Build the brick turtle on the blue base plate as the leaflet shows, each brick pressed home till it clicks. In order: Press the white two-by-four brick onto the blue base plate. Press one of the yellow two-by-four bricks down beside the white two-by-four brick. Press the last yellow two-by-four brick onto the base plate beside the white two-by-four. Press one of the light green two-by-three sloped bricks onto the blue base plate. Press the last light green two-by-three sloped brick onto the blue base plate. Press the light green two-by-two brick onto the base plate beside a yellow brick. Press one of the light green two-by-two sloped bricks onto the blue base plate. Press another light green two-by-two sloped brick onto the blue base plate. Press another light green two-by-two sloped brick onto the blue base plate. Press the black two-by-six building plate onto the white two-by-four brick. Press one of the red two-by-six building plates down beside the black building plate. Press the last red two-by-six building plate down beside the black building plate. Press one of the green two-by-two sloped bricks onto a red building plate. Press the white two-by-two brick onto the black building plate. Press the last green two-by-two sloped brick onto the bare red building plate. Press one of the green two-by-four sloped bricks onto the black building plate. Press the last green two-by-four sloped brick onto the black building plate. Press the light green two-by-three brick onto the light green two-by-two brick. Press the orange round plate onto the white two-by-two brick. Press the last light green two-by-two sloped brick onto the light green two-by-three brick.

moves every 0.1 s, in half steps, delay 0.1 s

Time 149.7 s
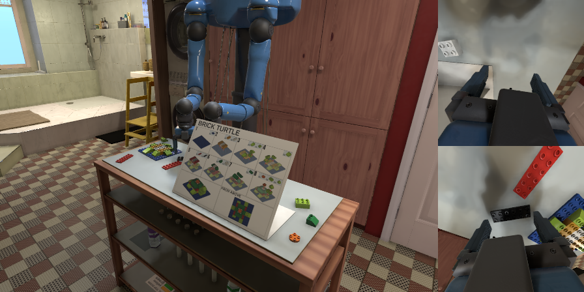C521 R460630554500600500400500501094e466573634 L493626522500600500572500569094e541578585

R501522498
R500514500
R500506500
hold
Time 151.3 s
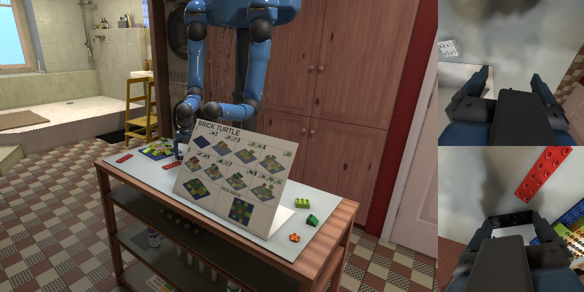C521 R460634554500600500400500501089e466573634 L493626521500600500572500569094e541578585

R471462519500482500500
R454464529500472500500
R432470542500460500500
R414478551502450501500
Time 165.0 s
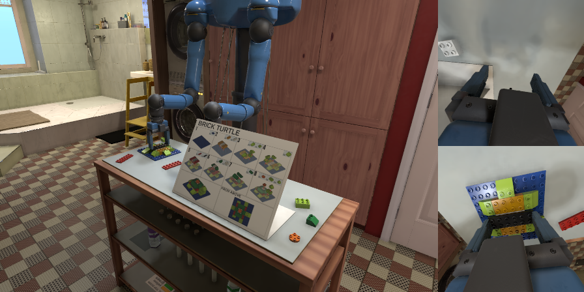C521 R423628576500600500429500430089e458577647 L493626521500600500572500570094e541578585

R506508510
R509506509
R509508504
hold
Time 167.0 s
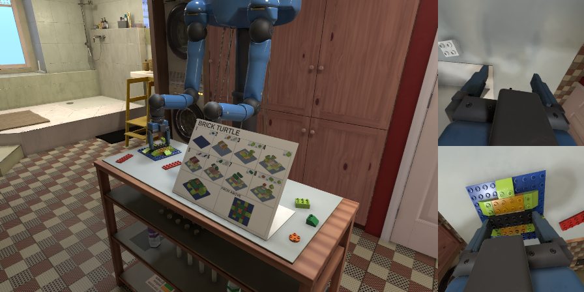C521 R423628576500600500428500431089e459577648 L493626521500600500572500569094e541578585

R503508508502494501500
R503508504
R504508502
hold
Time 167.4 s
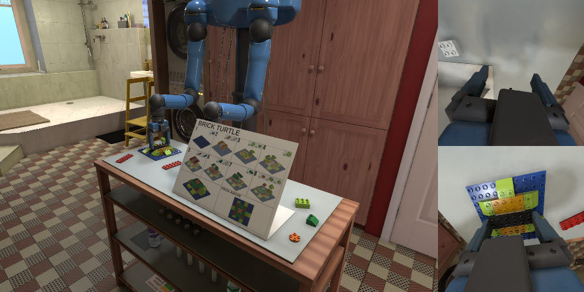C521 R423628577500600500429500430089e459577648 L493626522500600500572500569094e541578585

R504506500
R505506498
hold
R504508497
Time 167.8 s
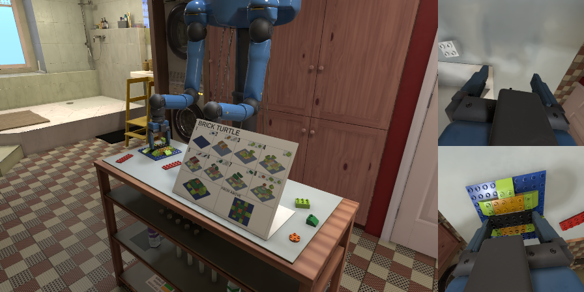C521 R423628577499600500429500430089e459577648 L493626522500600500572500569094e541578585

R504506497501502498500
R501506498501506498500
R499506497
hold
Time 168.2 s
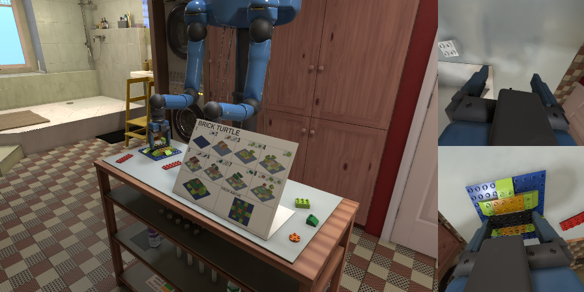C521 R424628576500600500428500431089e459577648 L493626522500600500572500569094e541578585

R497508501501500498500
R496508504501496498500
R496506504500494500500
hold
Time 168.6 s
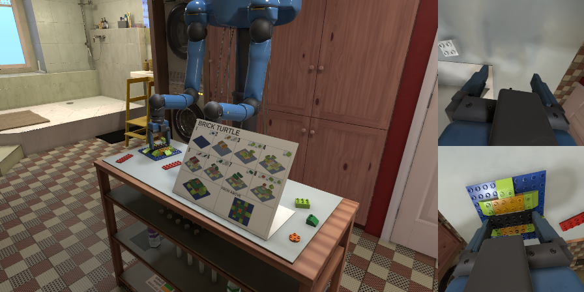C521 R423628576500600500428500430089e458576647 L493626521500600500572500570094e541578585

R497508505
hold
R499506506
R502506505
R504508506
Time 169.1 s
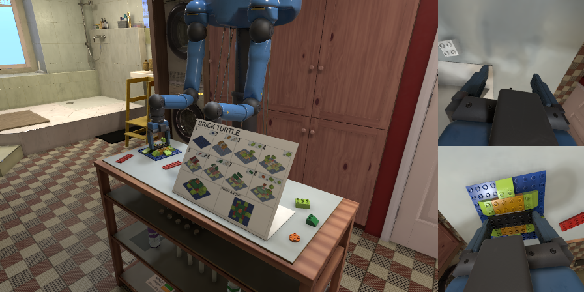C521 R423628576500600500429500429089e459577648 L493626521500600500572500570094e541578585

R503508504500502500500
R505508503502506501500
hold
R504506502501502498500
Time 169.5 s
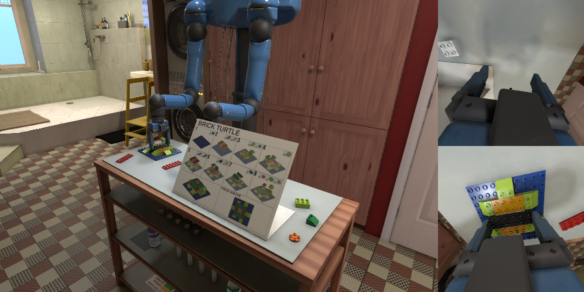C521 R423628577500600500428500430089e459577648 L493626522500600500572500569094e541578585

R503506499
R501508498
R499506497501498498500
R497506496501494498500
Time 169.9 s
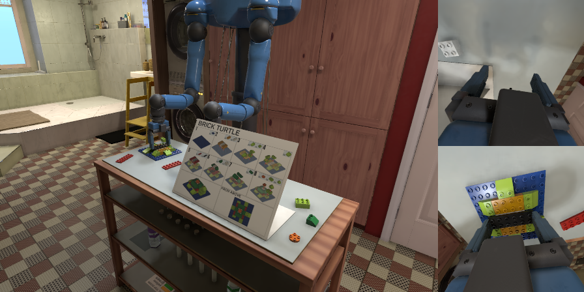C521 R424628577500600500428500431089e459577648 L493626522500600500572500569094e541578585

hold
R496508498500500500500
R496508500
R496506503500502500500
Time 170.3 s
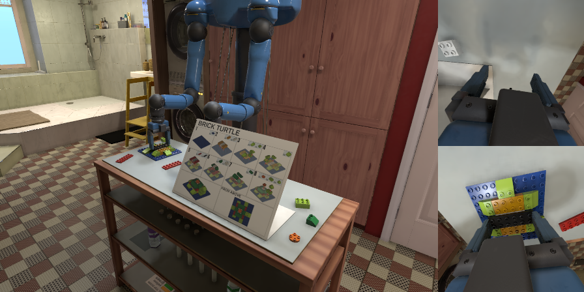C521 R423628576500600500429500430089e459576647 L493626522500600500572500569094e541578585

R496506503500506500500
R496506504
R499508506500502500500
R501508507
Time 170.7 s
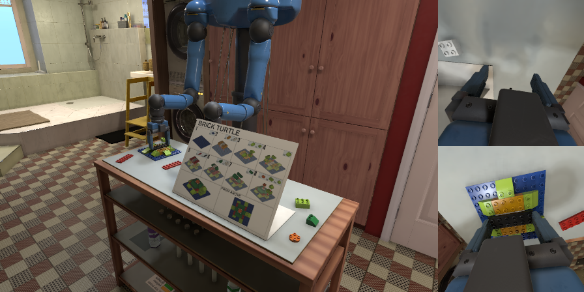C521 R423628576500600500428500431089e458577647 L493626521500600500572500570094e541578585

R504506509
R507506508503496499500
R506508505503494499500
R507508504
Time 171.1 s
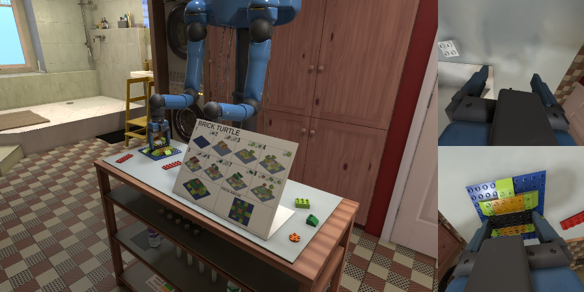C521 R423628577500600500428500430089e459577648 L493626521500600500572500569094e541578585

R506508501501500498500
R507506499
R506506496
R504506496501504498500
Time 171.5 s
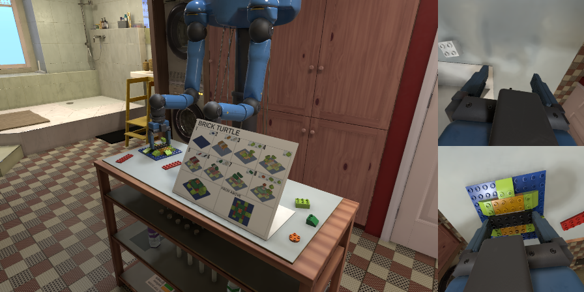C521 R424628577500600500428500430089e459577648 L493626522500600500572500569094e541578585

R503506495
R501508494501500498500
R498506495501494498500
R496506496
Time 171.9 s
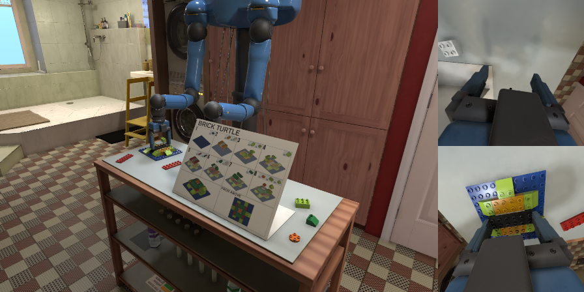C521 R424628576500600500427500431089e459577648 L493626522500600500572500569094e541578585

R495506497
R494508499
R495506502500500500500
R494506504500504500500
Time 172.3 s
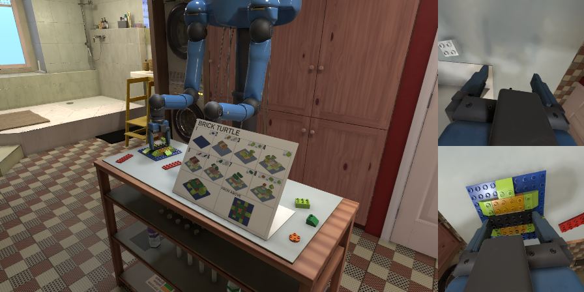C521 R424628576500600500429500429089e458576647 L493626522500600500572500570094e541578585

R492506503500506500500
R493508505
R496506507502496501500
R500506509502492501500
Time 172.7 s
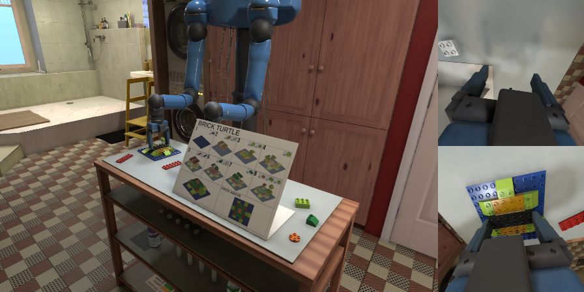C521 R423628576501600500428500431089e458576647 L493626521500600500572500570094e541578585

R500508509500496500500
R503508508500500500500
R506508505
R506506505502504501500
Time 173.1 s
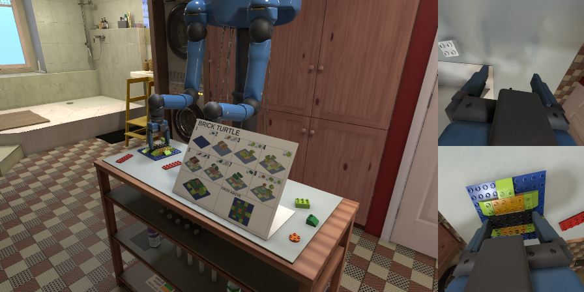C521 R423628577500600500429500430089e458577648 L493626521500600500572500569094e541578585

R507506504502506501500
R506508501
R504508500501498498500
R505506498501498498500
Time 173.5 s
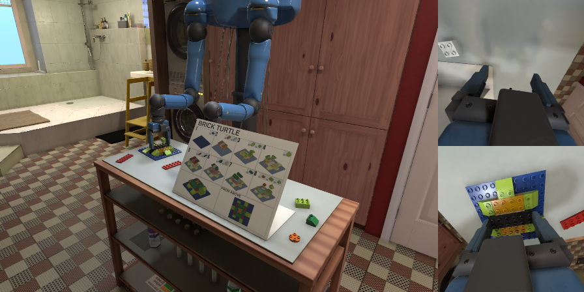C521 R423628577500600500427500431089e459577648 L493626522500600500572500569094e541578585

R504506497501496498500
R502506496501494498500
R502508496
hold
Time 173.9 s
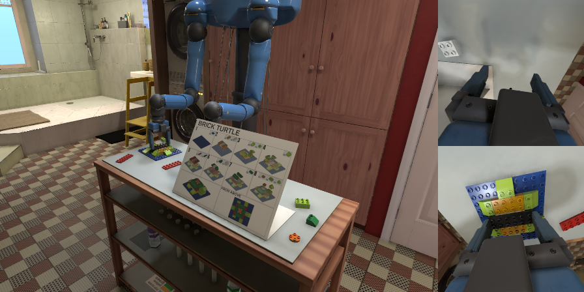C521 R424628576500600500429500430089e459577648 L493626522500600500572500569094e541578585

R500506500
hold
R501506498
R498506499
hold
R497508501
hold
R497506501
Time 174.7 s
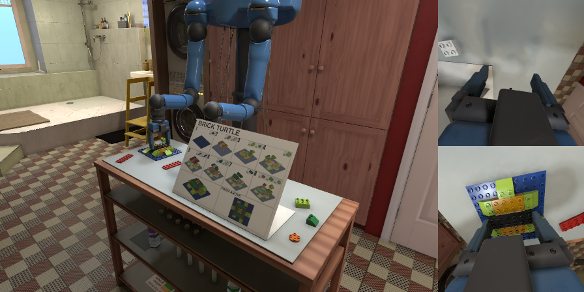C521 R424628576500600500429500429089e459577648 L493626522500600500572500570094e541578585

R496506503
hold
R498508504
R498508504502506501500
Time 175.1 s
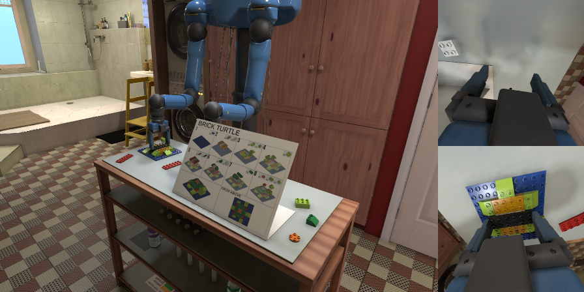C521 R423628576500600500429500429089e459577648 L493626521500600500572500570094e541578585

R500508504502508501500
R502506505500504500500
R501506503
R502508501
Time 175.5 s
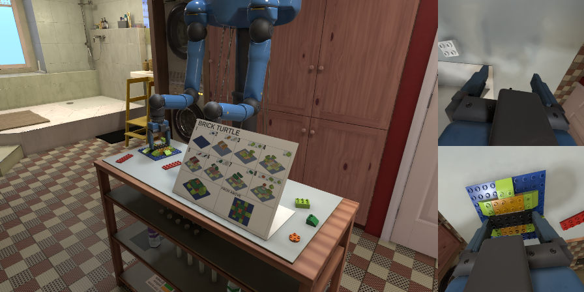C521 R423628577500600500428500431089e459577648 L493626521500600500572500569094e541578585

R504508500
R503506499
R504506497
R502506496
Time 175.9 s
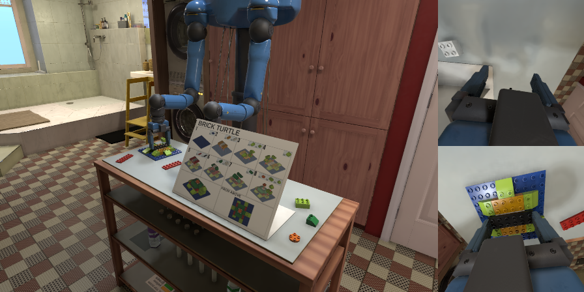C521 R423628577500600500428500431089e459577648 L493626522500600500572500569094e541578585

R502508496501500498500
R499506497501496498500
R499506497501494498500
hold
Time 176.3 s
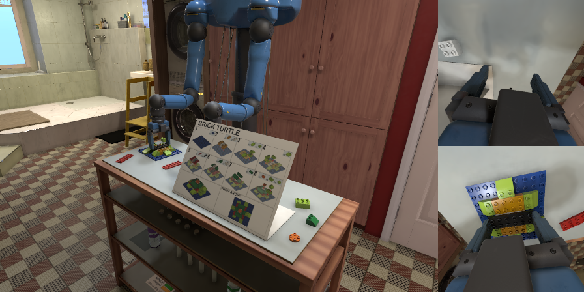C521 R424628576500600500428500430089e459577647 L493626522500600500572500569094e541578585

R497508501500498500500
R496506503
R497506505
R499506506
R499508506500502500500
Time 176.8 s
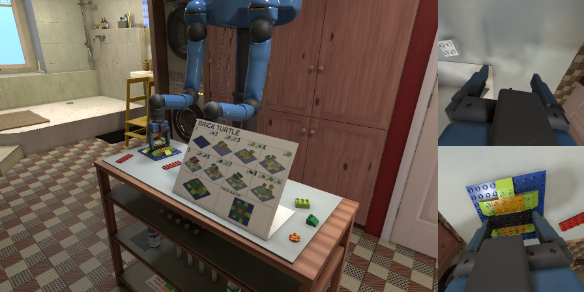C521 R423628576500600500429500430089e459577647 L493626521500600500572500570094e541578585

R500508509500506500500
R503508508
R504506506502500501500
R503506504502496501500
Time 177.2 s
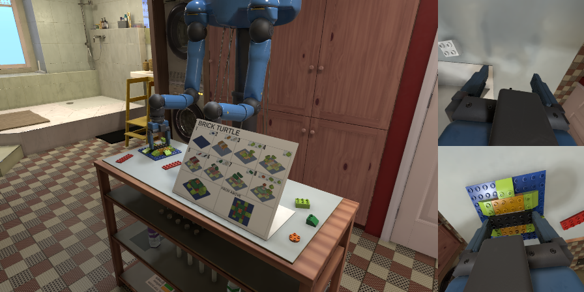C521 R423628577500600500427500431089e459577648 L493626521500600500572500569094e541578585

R504508500503492499500
R505508498501494498500
hold
R504506500
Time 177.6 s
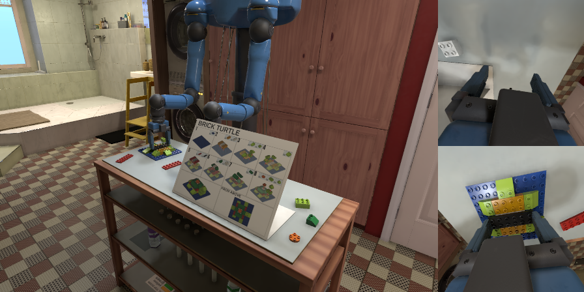C521 R424628577500600500429500430089e459577648 L493626522500600500572500569094e541578585

hold
hold
R503534504501502498500
R502558505
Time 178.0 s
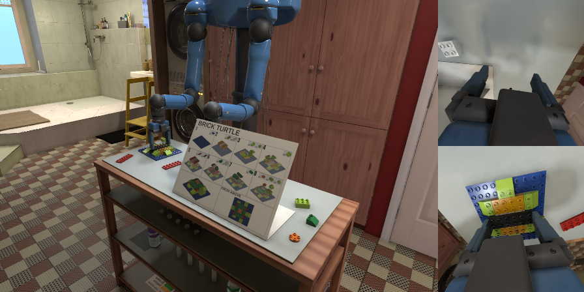C521 R424629577500600500429500430089e459577648 L493626522500600500572500569094e541578585

R502558505501502498500
hold
R493506492501500498500
hold
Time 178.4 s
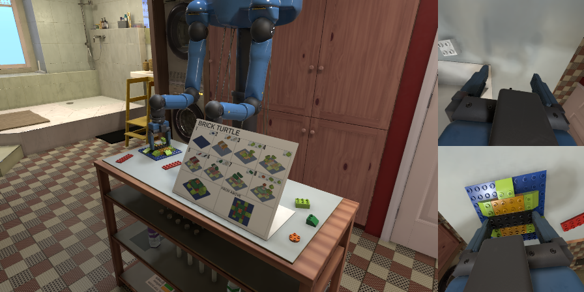C521 R424629577500600500429500430089e458576647 L494626522499600499572501569094e541578585

hold
hold
hold
L489498504
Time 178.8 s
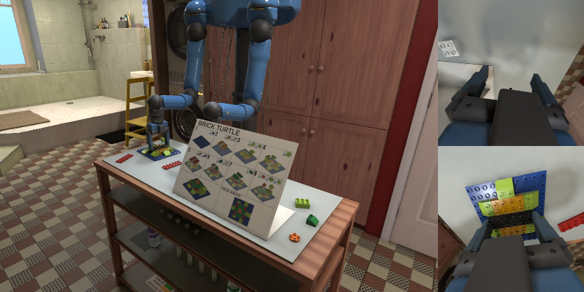C521 R423629575500600500429500430089e458576647 L493626521500600500572500570094e541578585

R501508503500500500510 L470500507
L445500513
L423498520
L405498529
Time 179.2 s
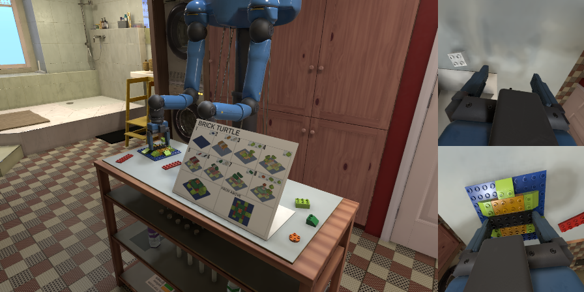C521 R423629575500600500429500430094e458576647 L484626524500600500572500569094e538578583

L393498531
L389498534
R499506502 L390498532
R498500504 L403500528
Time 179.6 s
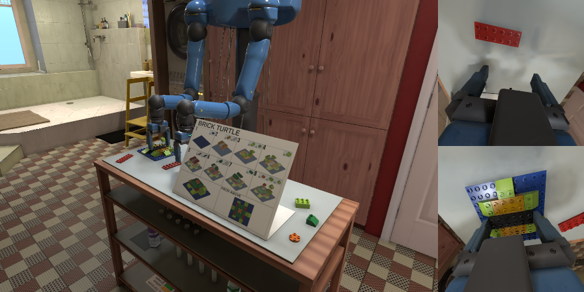C521 R423629575500600500429500430094e458576647 L464625530500600499572500569094e527574579

R493490505 L422504522
R473480509 L448508514
R450474515 L473510509
R421478523 L489508504
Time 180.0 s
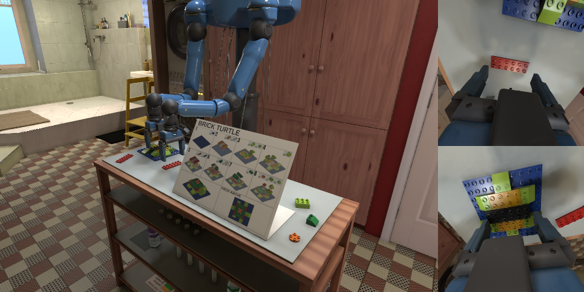C521 R419626577500600500429500430094e457576647 L446627535500600500572500570094e515570576

R396486529 L497506501
R393494531
R403498530502500501500
R429500521
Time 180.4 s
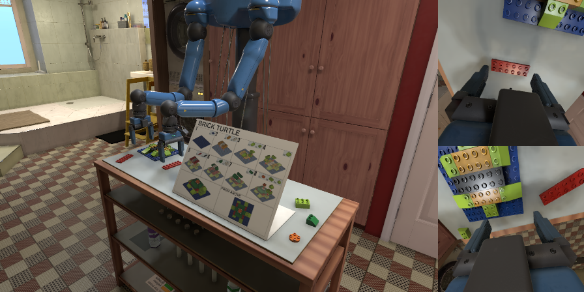C521 R397624583501600500428500430094e449574644 L445628535500600500572500569094e514569576

R458500513
R484498505 L503500499
hold
hold
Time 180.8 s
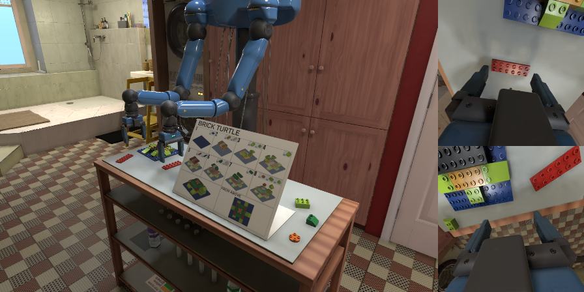C521 R389624586500600501429501430094e444572643 L445628535500600500572500569094e514569576

R500500500
hold
hold
L500508500
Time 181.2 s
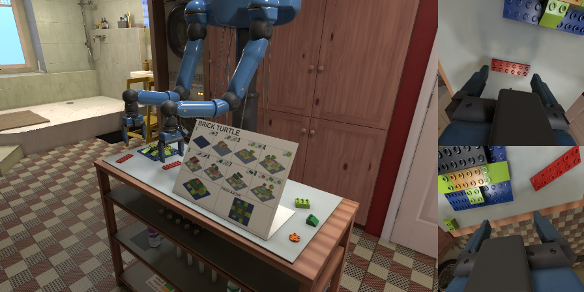C521 R389624586500600501429501430094e444572643 L445628535500600500572500569094e514569576

L501518498
L501526498
L501530498
L501524498
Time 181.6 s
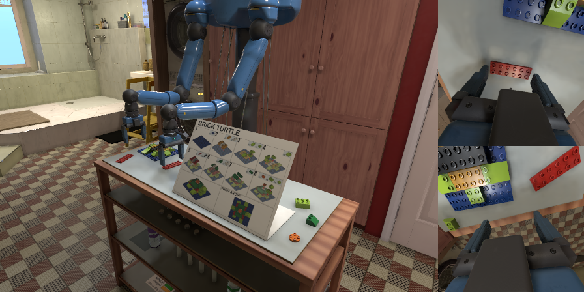C521 R389624586500600501429500430094e444572643 L445632535500600500572500569094e514569576

L500514500
L500506500
hold
hold
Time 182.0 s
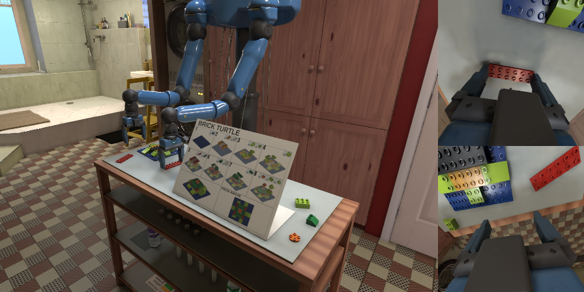C521 R389624586500600501429501430094e444572643 L445635535500600500572500569094e514569576

L500500500500500500484
hold
hold
hold
hold
